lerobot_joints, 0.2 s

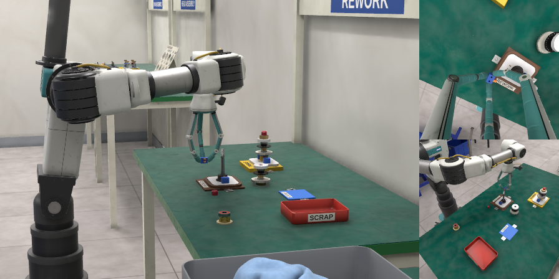R joints 103 -12 -93 66 -84 88 -10, 472 265 71, 0 0 -100, -2 -100 0, 18, tips 0 -10 200, 15 8 201, -16 9 200. Torso joints 250. Camera -47 -1779 533, 25 95 -19, 97 -26 0
{"j1.pos": 102.8, "j2.pos": -12.0, "j3.pos": -92.7, "j4.pos": 66.4, "j5.pos": -84.1, "j6.pos": 88.4, "j7.pos": -10.5, "grip.pos": 10, "thumb_x.pos": 0.0, "thumb_y.pos": -10.4, "thumb_z.pos": 199.6, "index_x.pos": 15.5, "index_y.pos": 7.6, "index_z.pos": 200.7, "middle_x.pos": -16.0, "middle_y.pos": 9.5, "middle_z.pos": 200.3, "t1.pos": 249.6}

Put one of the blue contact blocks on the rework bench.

{"j1.pos": 100.7, "j2.pos": -16.5, "j3.pos": -94.2, "j4.pos": 65.4, "j5.pos": -85.3, "j6.pos": 86.4, "j7.pos": -7.0, "grip.pos": 2, "thumb_x.pos": 0.0, "thumb_y.pos": -10.9, "thumb_z.pos": 199.7, "index_x.pos": 11.1, "index_y.pos": 7.1, "index_z.pos": 199.5, "middle_x.pos": -11.5, "middle_y.pos": 8.0, "middle_z.pos": 199.2, "t1.pos": 249.6}
